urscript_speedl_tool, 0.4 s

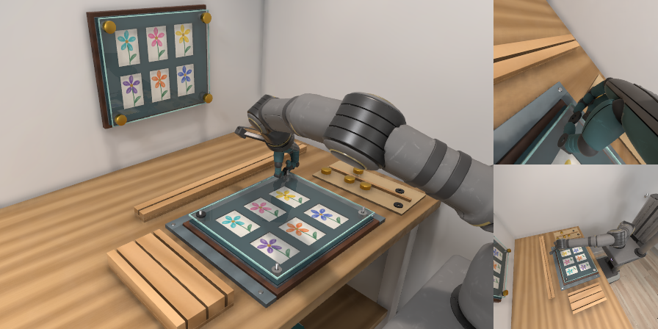R 106 474 880, 0 100 0, 64 0 77, 9, tips 15 24 91, 15 53 92, 5 36 62. Base. Camera 511, 1 45 89, 100 -2 0

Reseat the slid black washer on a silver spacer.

speedl(in_tool([0.000, 0.000, 0.000, 0.00, 0.00, 0.00]), a=5)
rq_move(238)
set_thumb([-0.001, 0.006, -0.002])
set_index([0.000, -0.001, -0.002])
set_middle([0.000, 0.000, -0.006])
set_base([0.000, 0.000, 0.000])
